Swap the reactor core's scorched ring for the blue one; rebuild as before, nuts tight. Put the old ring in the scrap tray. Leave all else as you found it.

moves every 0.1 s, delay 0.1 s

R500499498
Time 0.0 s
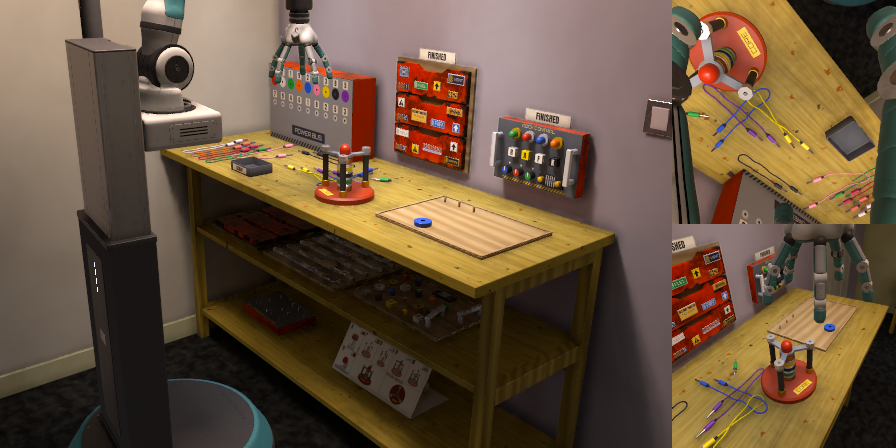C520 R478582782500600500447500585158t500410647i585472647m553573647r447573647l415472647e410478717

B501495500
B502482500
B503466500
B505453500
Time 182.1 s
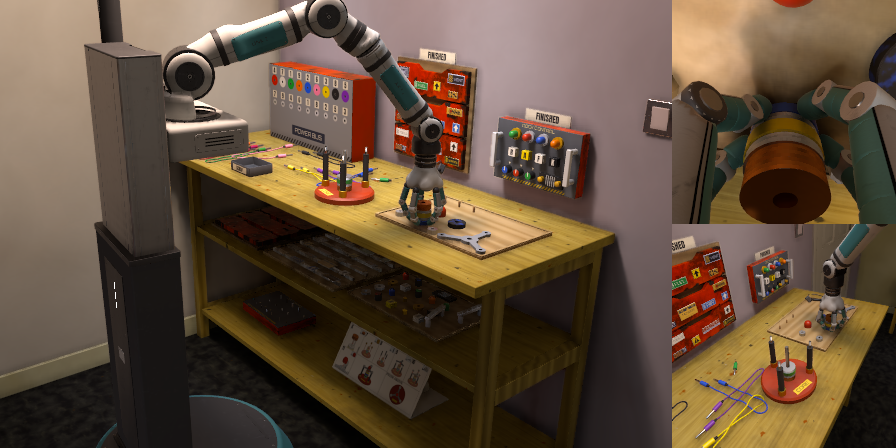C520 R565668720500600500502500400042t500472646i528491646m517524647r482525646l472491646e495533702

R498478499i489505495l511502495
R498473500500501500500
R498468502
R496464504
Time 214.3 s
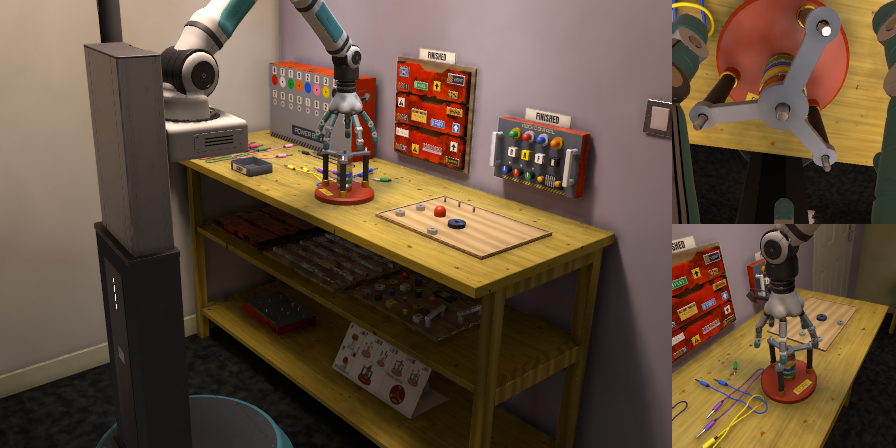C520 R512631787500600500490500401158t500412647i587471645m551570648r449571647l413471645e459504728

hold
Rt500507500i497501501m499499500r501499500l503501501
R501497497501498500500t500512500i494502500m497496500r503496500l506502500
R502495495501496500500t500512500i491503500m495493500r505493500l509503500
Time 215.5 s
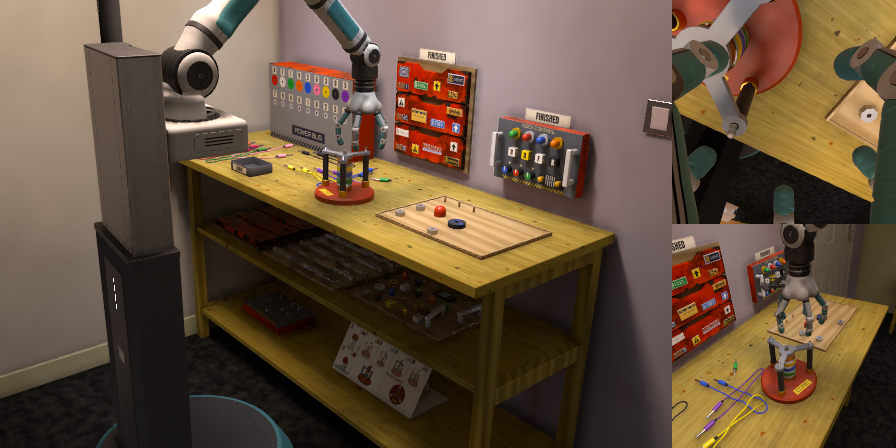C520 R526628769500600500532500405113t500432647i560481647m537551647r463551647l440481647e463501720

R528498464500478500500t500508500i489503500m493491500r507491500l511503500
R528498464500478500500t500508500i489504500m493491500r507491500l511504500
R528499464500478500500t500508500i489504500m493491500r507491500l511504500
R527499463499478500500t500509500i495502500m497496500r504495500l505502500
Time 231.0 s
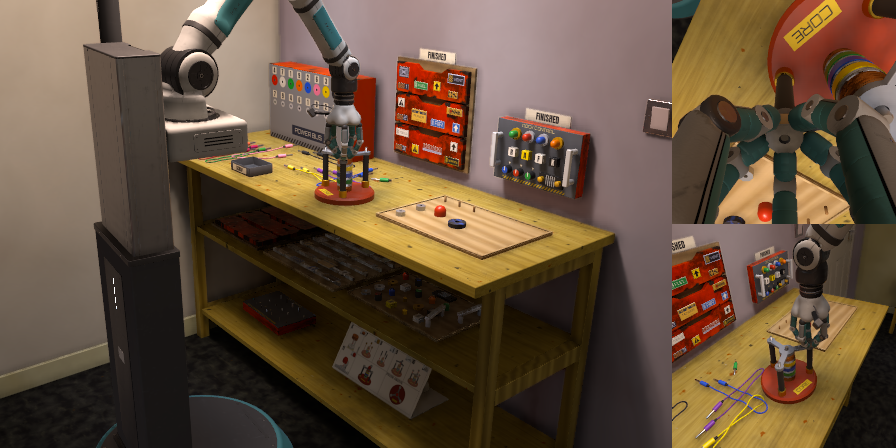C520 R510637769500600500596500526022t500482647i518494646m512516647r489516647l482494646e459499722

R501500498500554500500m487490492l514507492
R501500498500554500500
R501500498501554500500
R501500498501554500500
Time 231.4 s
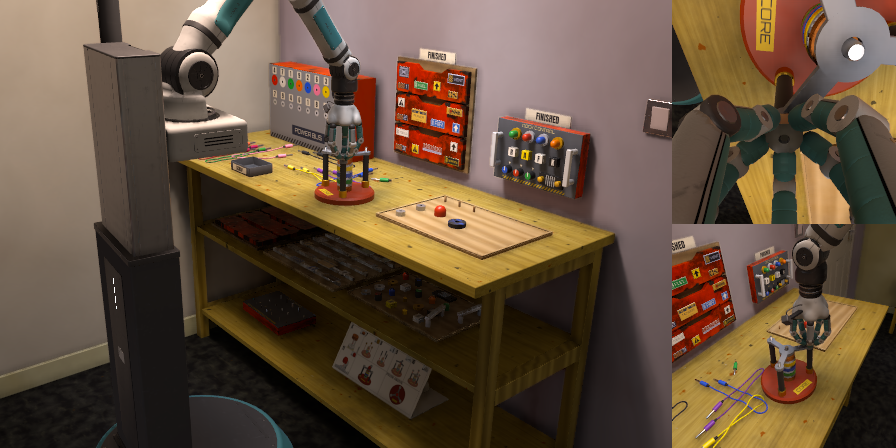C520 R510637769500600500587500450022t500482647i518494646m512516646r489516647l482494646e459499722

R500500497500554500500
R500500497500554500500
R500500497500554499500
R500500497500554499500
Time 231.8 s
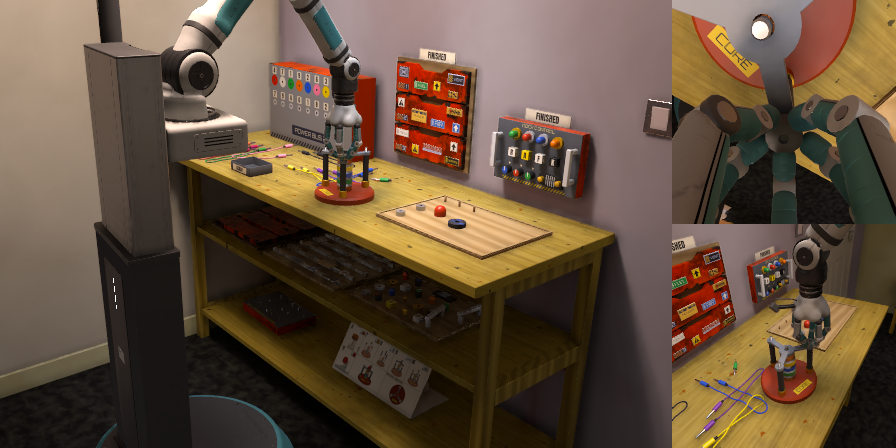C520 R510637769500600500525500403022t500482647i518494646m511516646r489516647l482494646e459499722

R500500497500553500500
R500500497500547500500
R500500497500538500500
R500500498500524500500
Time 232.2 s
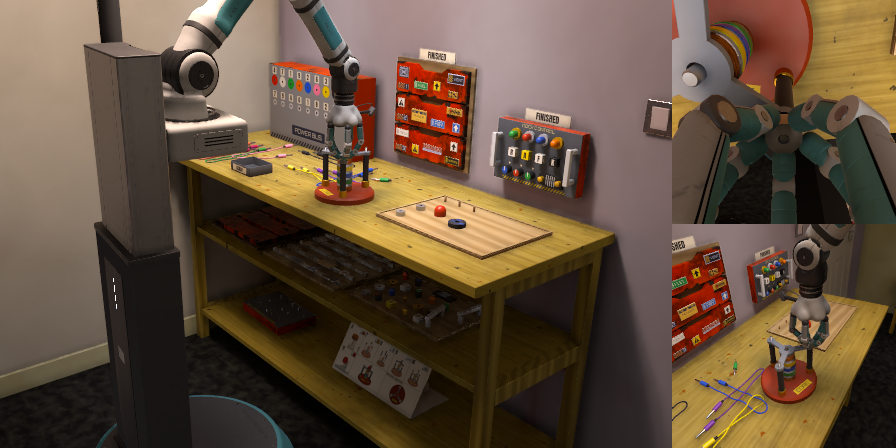C520 R510637769500600500455500411022t500482647i518494646m511516646r489515647l481494646e459499722

R500500498500511500500
hold
hold
Rt500507496i491502495m492493495r507490494l509505495
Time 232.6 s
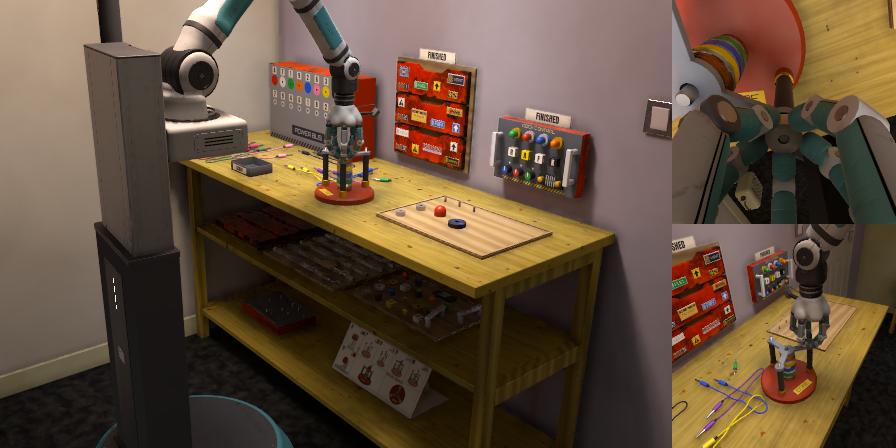C520 R510637769500600500442500419022t500482647i518495646m511516646r489516647l481494646e459499722

R499499498500499500500t500502499i498501499m498498499r502498499l502501499
R499498498500498500500t500499500i501500500m500501500r500501500l499500500
R499498498500496500500m500501500
R499498499500487500500m500501500r500501500
R499498499500475500500t500500499i501499500m500501500r499501500l499500500
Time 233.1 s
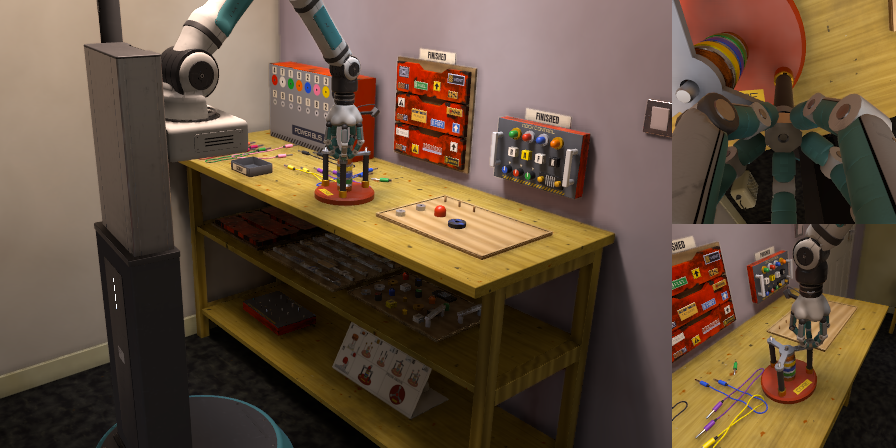C520 R510637769500600500446500416026t500479647i520494646m512517647r488517647l480493647e459499721

R500499499500461500500t500497499i503498499m502503499r498503499l497500499
R500499498500451500500t500492499i507497499m504505499r496505499l493498499
R500499498500447500500t500493500i507497500m503504500r497504500l495499500
R500499499501447500500t500497500i504499501l497499501
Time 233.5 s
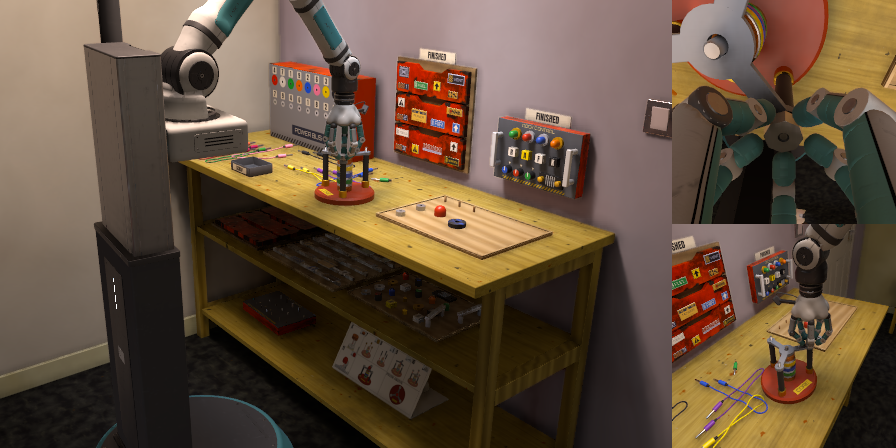C520 R510637769500600500503500400034t500474646i524492645m514521646r485520646l476492646e459499722

R500499499501447500500i500500501
R500499498500446500500
R500499498500446500500
R499499499500446500500
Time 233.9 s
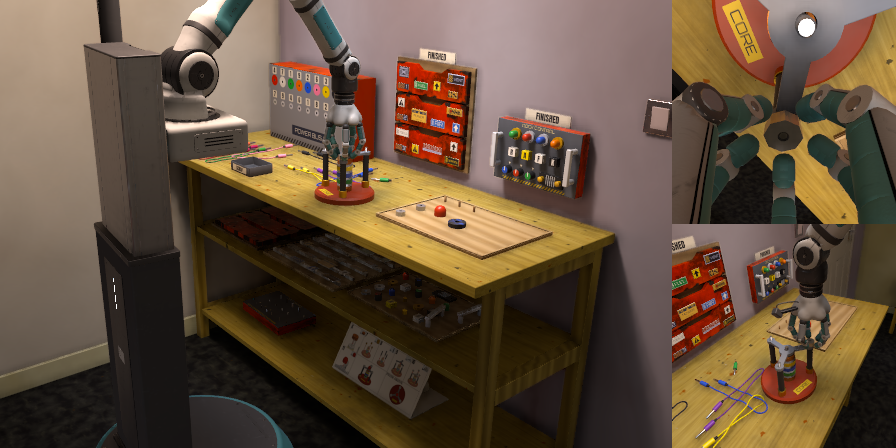C520 R510637769500600500573500432038t500473646i526492646m515522646r484522647l474492647e459499721

R499499499500446500500
R500499499500446500500
R500499499500447500500
R500499498500447500500
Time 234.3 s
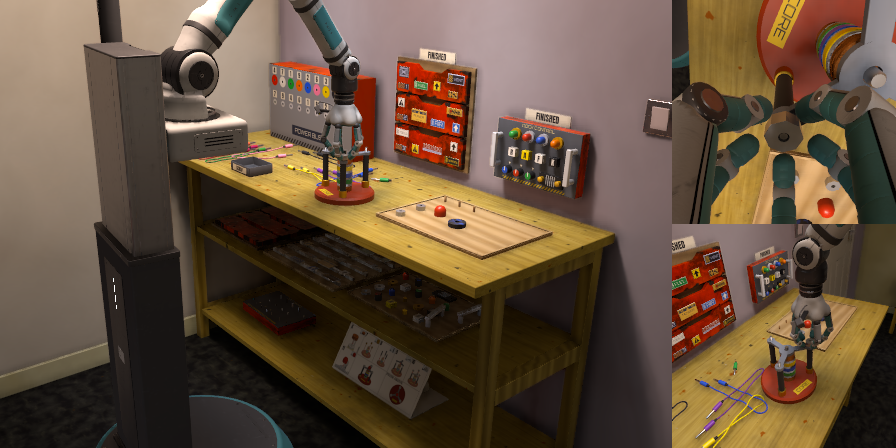C520 R510637769500600500600500504038t500473646i525492646m515522646r484522647l474492647e459499722

R499499498500446500500
R500499499500446500500
R500499499500446500500
R500499499500447500500
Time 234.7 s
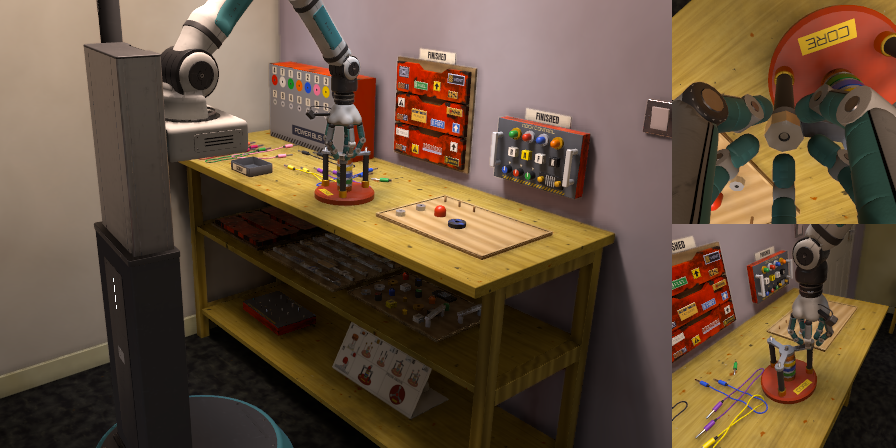C520 R510636769500600500568500574038t500473646i525492646m515522646r484522647l474492647e459499722

R499499498500447500500
R499499498500446500500
R500499499500446500500
R500499499500446500500
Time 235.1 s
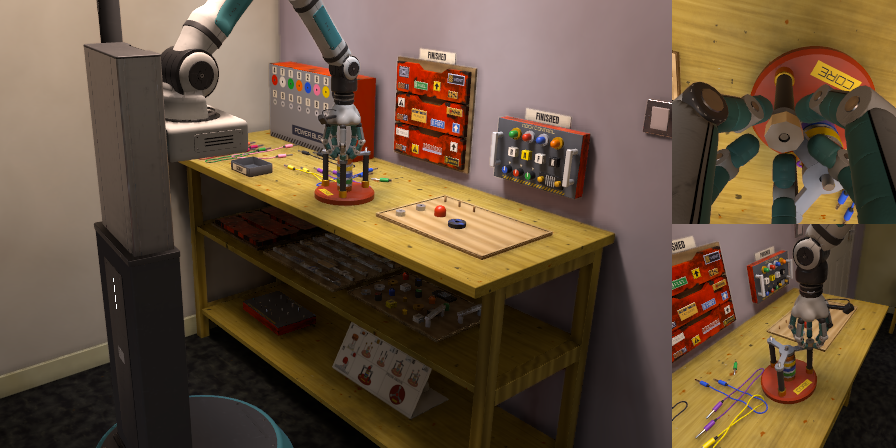C520 R510636769500600500495500600038t500473646i525492646m515522646r484522647l474492647e459499721

R500499499500446500500
R499499498500447500500
R499499498500447500500
R500499498500446500500
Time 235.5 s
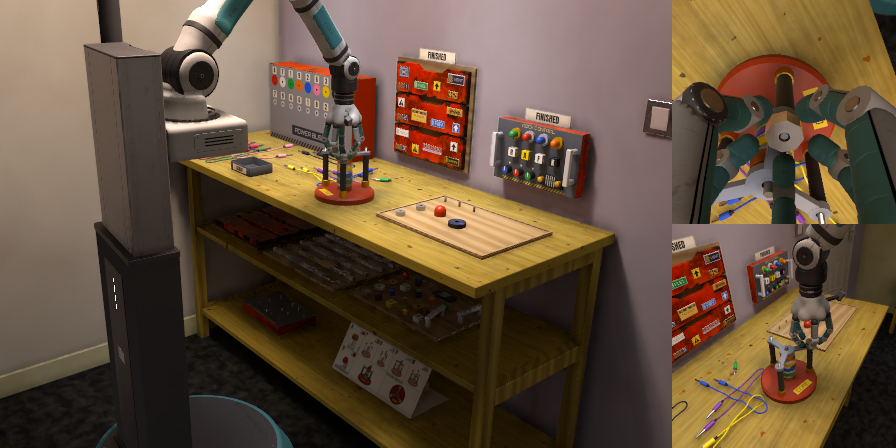C520 R510636769500600500426500567038t500473646i525492646m515522646r484522647l474492647e459499722

R500499499500446500500
R500499499500447500500
R499499499500447500500
R499499498500453500500
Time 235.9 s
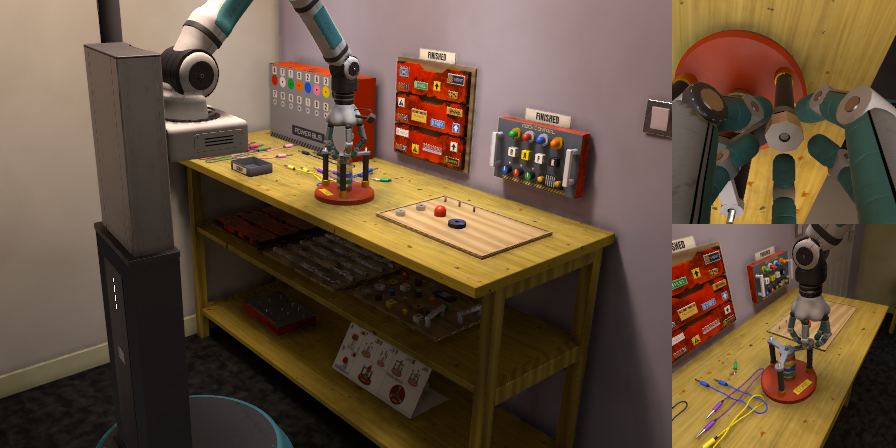C520 R510636769500600500400500495038t500473646i525492646m515522646r484522647l474492647e459499722

R500499498500462500500
R500499498500476500500
R500499499500490500500
hold
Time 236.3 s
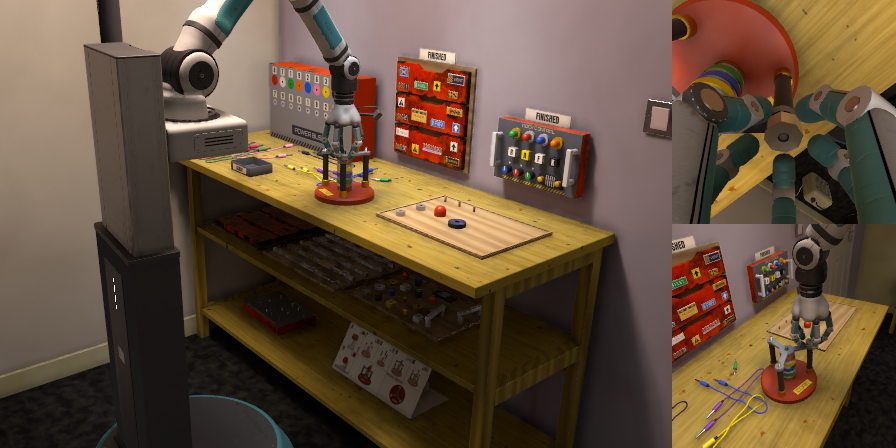C520 R510636769500600499414500450038t500473646i525492646m515522646r484522647l474492647e459499722

hold
R499500498m500499500r501499500l501500500
Rt500504500i496501500m498497500r503496500l504501500
Rm498496500l505502500
R500500499501503500500t500504500i495501500m497496500r503495500l505502500
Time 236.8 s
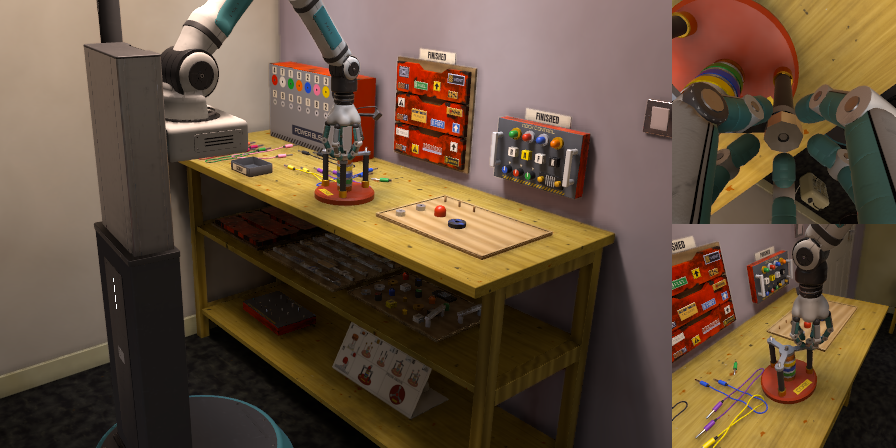C520 R510637769500600499414500449036t500474646i525492646m515521647r485521647l475492647e459499722

R500500499501513500500t500504500i495501500m497496500r503495500l505502500
R500500498500525500500t500504500i495502500m497496500r503495500l505502500
R500499499500539500500t500504501i500501500m497496500r501499500l506502500
R500499499500549500500t500501500i499501499m499499499r502498498l503500499
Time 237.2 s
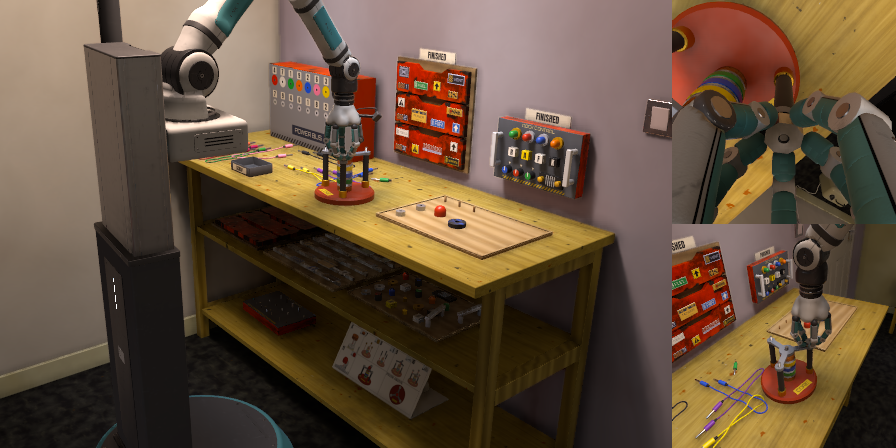C520 R510637769500600500406500467025t500479646i520493647m512517647r488516648l480494647e459499722

R500499498500553500500t500503497i492503496m496494496r505493495l508502495
R499500498500553500500t500507495i486504493m492490493r509488492l513503492
R499499498500553500500t500510494i483505491m490487491r510485490l517504490
R500498498500554500500r510486492
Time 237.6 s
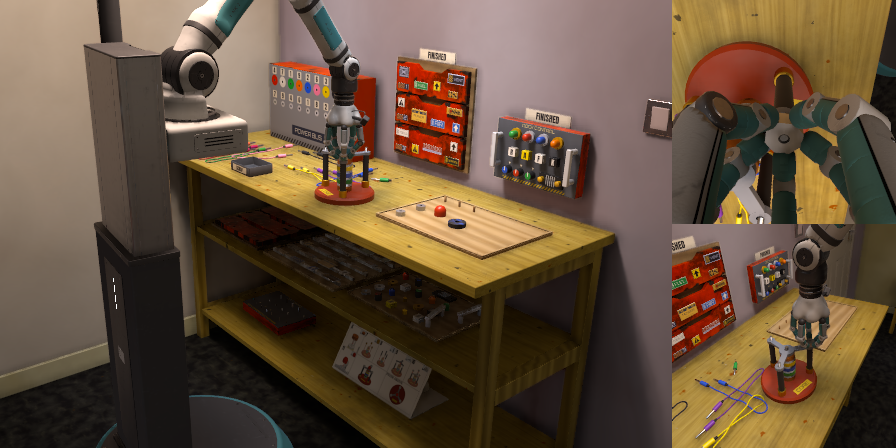C520 R510637769500600500408500539023t500480646i519494647m512515646r489515647l481495647e459499722

R500498498500554500500i485505492
R500498498500554500500t500509496
R500498498500554500500
R500499498500554500500m490489492r510487491
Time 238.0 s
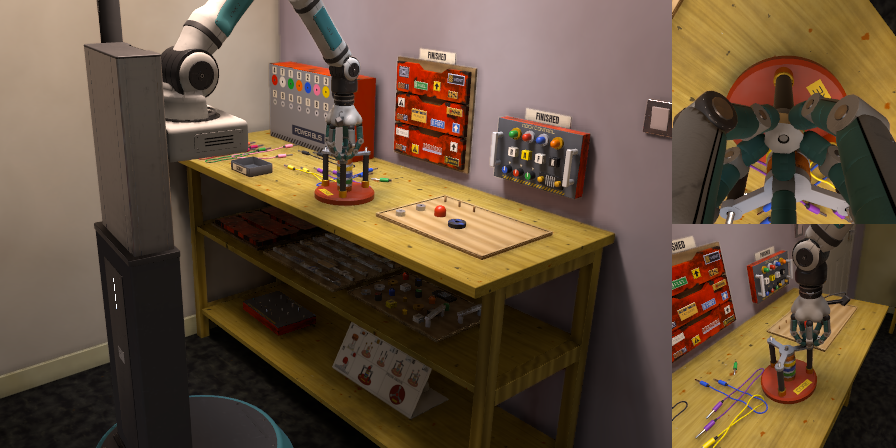C520 R510637769500600500463500593022t500481646i519494646m511515646r489515647l481495647e459500722

R500499498500554500500
R499498498500554500500
R499499498500553500500
R499499498500553500500
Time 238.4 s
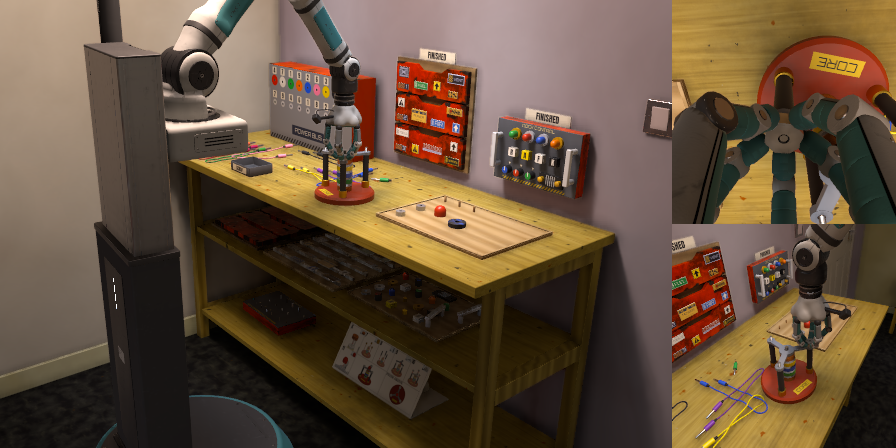C520 R510637769500600500541500591022t500481646i519494646m511515646r489515647l481495647e459500722

R499498498500554500500
R499499498500554500500
R499499498500554500500
R499498498500554500500
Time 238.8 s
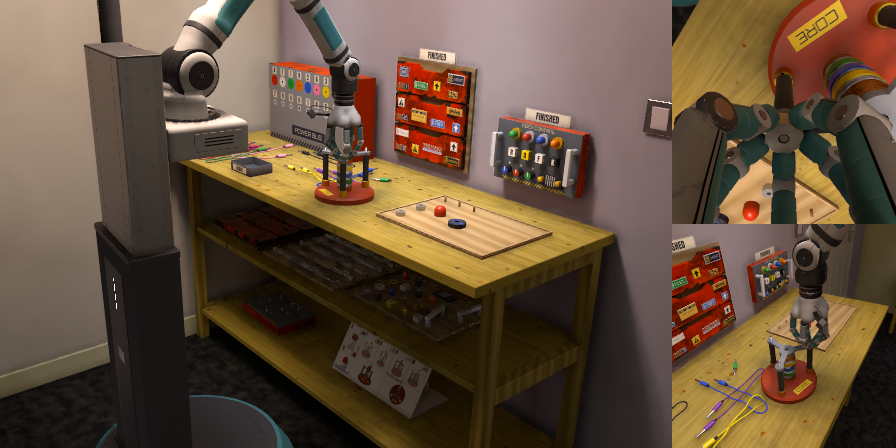C520 R510637769500600500593500536022t500481646i519494646m511515646r489515647l481495646e459500722

R499499498500554500500i484504491
R499499499501553500500
R499499499501553500500
R499499499500554500500l516503491
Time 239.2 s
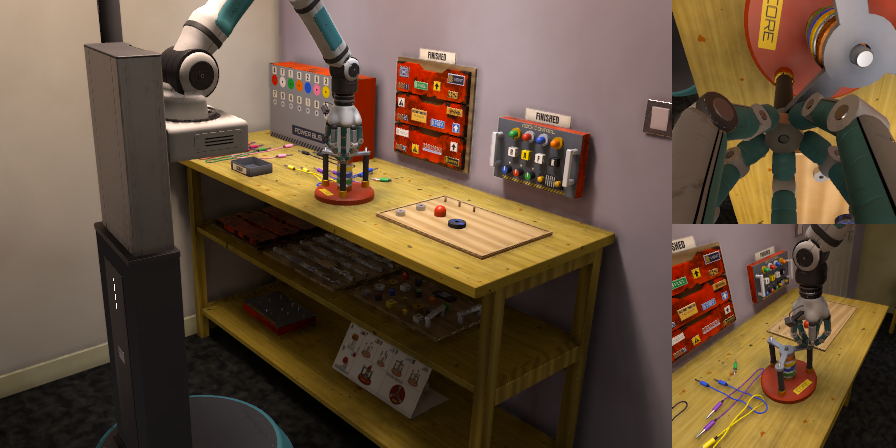C520 R510637769500600500591500459022t500481646i519494646m511515646r489515647l481495646e459499722

R499499499500554500500
R499499499500554500500
R500499499500554500500
R500499499500554500500
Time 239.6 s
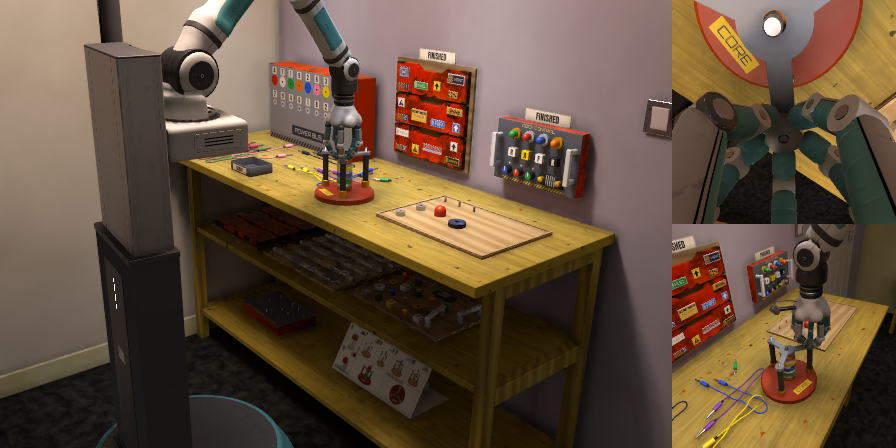C520 R510637769500600500535500406021t500481646i519494646m511515646r489515647l481495646e459500722

R500499499500553500500
R500499499500547500500i484503492m489490492l516502492
R500498499500538499500
R500498499500524499500
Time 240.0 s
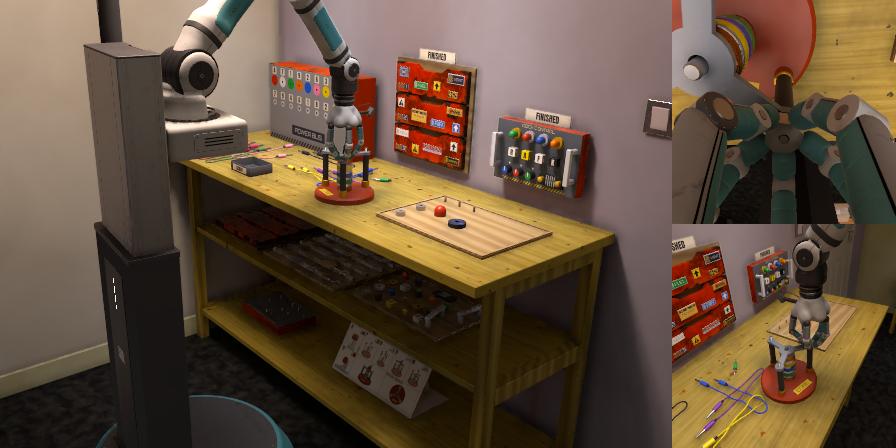C520 R510637769500600500461500408021t500481646i519494646m511515646r489515647l481495646e459500722

R500499499500510500500
Rt500507497i487502494m491492495r508490494l513502494
Ri488502494m492493495r508491494l512501494
Rl512502494
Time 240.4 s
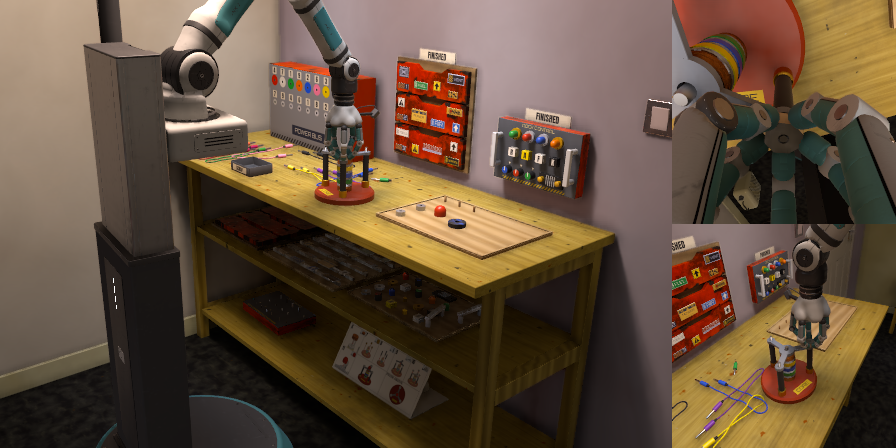C520 R510637769500600499442500418022t500481646i519493647m511515646r489515647l481494647e459500722

R500498499t500503499i494501498m496497498r504496498l506501498
Rt500500499i500501500m500500499r500499500l501500500
Rt500499500i501500500r500500499l499500500
R500498499501499500500m500500499r500500499
R500498499501490500500t500499500i501499499m500501500r500500499l499499499
R499498498500478500500t500498499i501499499m501501499r499501499l499499499
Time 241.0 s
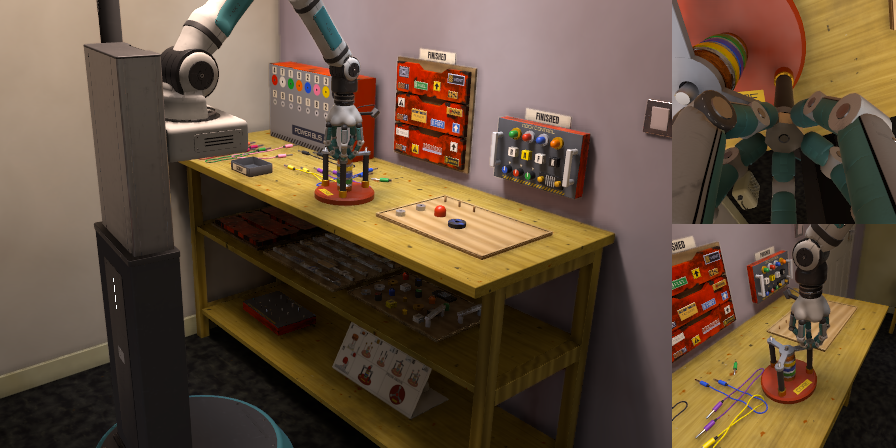C520 R510637769500600500444500417026t500479646i521493647m512517646r487517647l479494647e459500722

R499498498500465500500t500495500i505498500m503504500r497505500l495498500
R500499498500454500500r496507499l495498500
R500499498500448500500r497505500
R499500499500447500500r499502500
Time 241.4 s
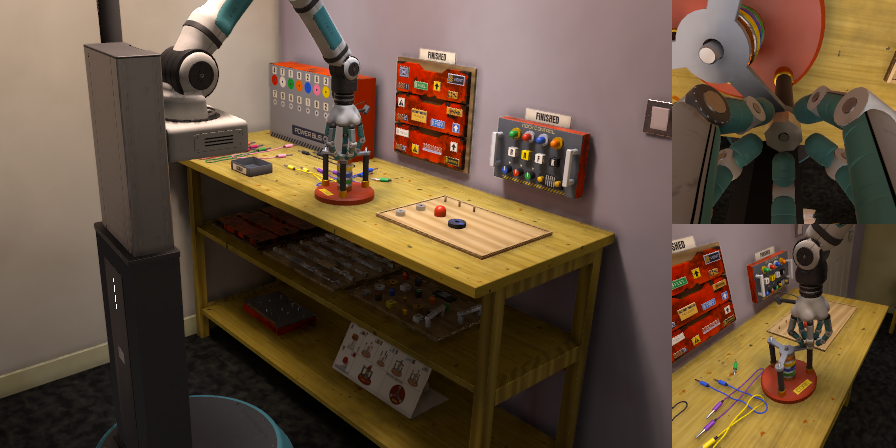C520 R510637769500600500497500400035t500475646i525492647m515520646r484521646l475492647e459499722

R499499499500447500500t500499500m501501500
R500499498500446500500
R500499498500446500500
R500499498500446500500
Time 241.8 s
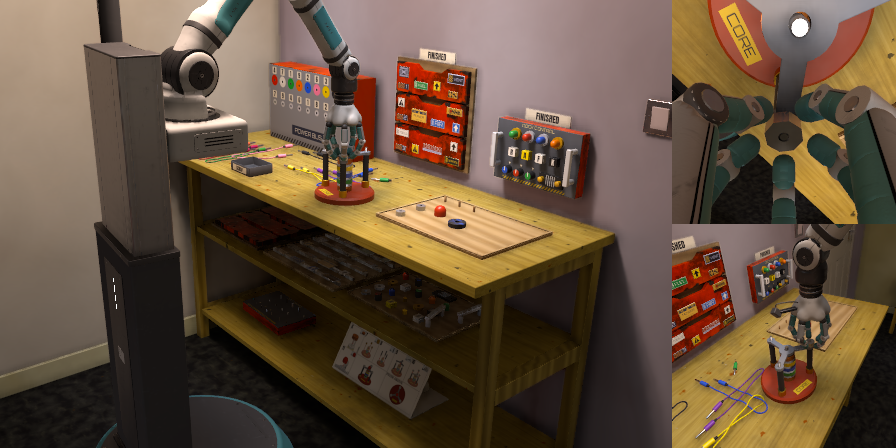C520 R510637769500600500569500427038t500474646i526491647m516521646r484522647l474492647e459499722

R499499499500446500500
R500499499500447500500
R500499499500447501500
R500499499500446501500
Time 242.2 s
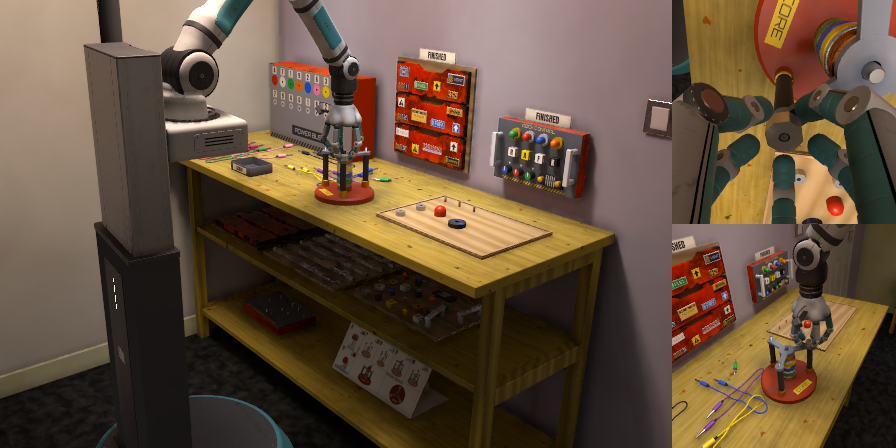C520 R510637769500600500600500497038t500473646i526491647m516521646r484522647l474492647e459499722

R499499498500446500500
R499499498500446500500
R500499499500447500500
R500499499500447500500
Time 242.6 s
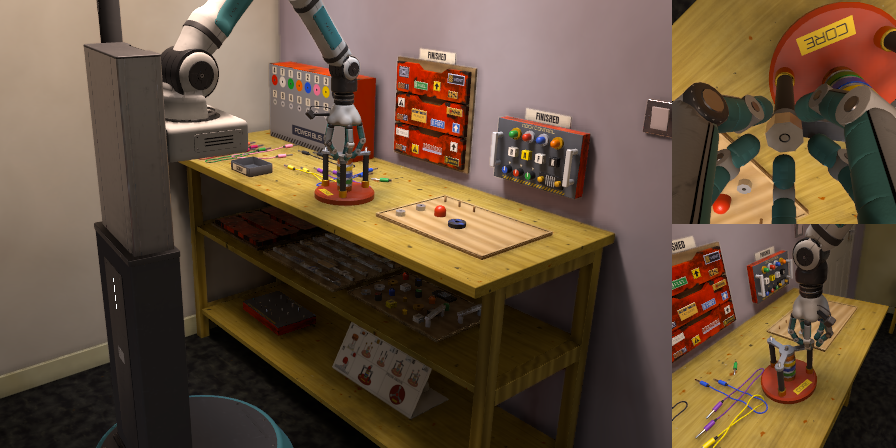C520 R510637769500600500572500570038t500473646i526491647m516521646r484522647l474492647e459499722

R500499498500446500500
R499499498500446500500
R500499499500446500500
R500499499500446500500
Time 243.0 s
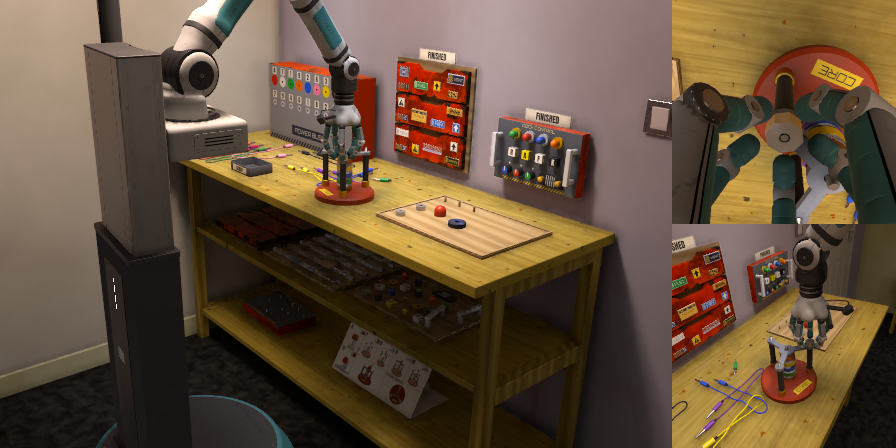C520 R510637769500600500501500600038t500473646i526491647m516521646r484522647l474492647e459499722

R500499499500447500500
R499499498500447500500
R499499498500446500500
R499499499500446500500
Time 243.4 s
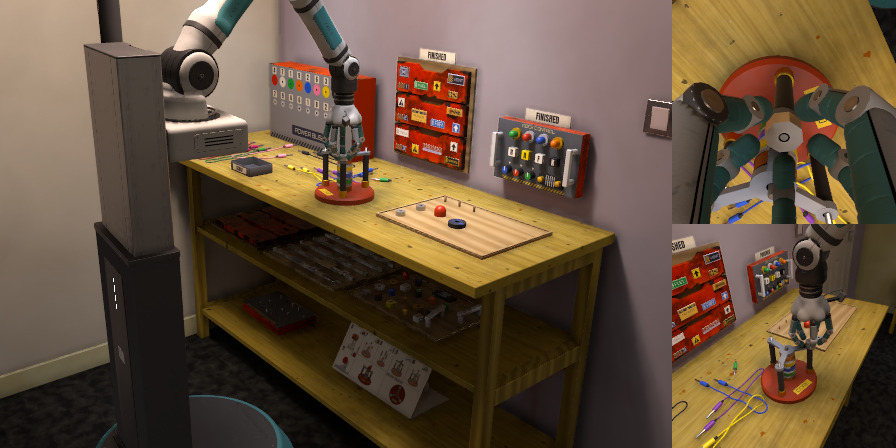C520 R510637769500600500430500571038t500473646i526491647m516521646r484522647l474492647e459499722

R500499499500446500500
R500499499500447500500
R500499498500447500500
R500499498500450500500
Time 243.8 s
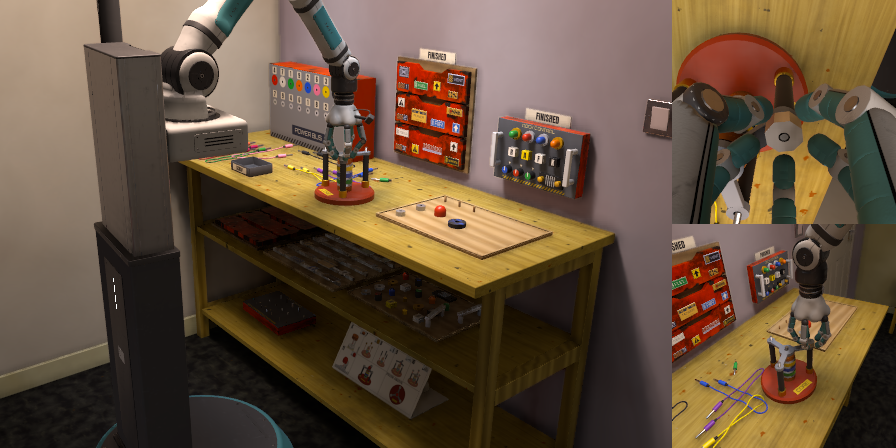C520 R510637769500600500400500501038t500473646i526491647m516521646r484522647l474492647e459499722

R500499498500459500500
R500499499500472500500
R499499499500486500500
hold
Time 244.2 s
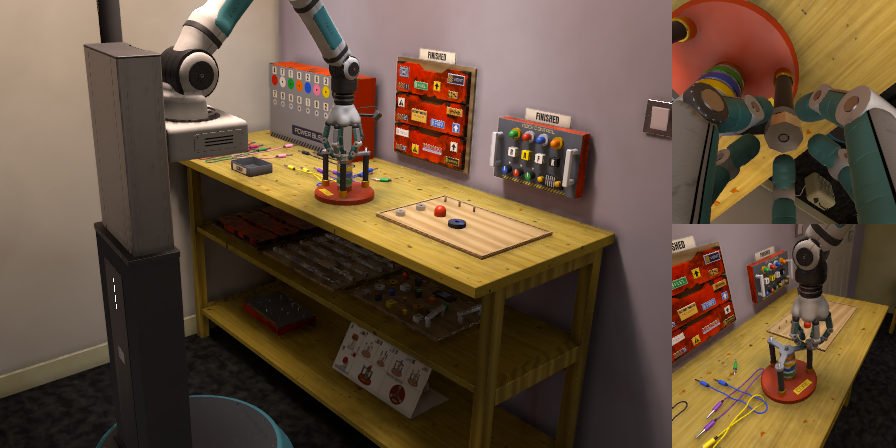C520 R510637769500600499413500450038t500473646i526491647m516521646r484522647l474492647e459499722

hold
hold
Rt500502500i496502500m498498500r502497500l503501500
R500500498t500504500i495502500m497496500r503496500l505501500
Rt500504500i495502500r503496500
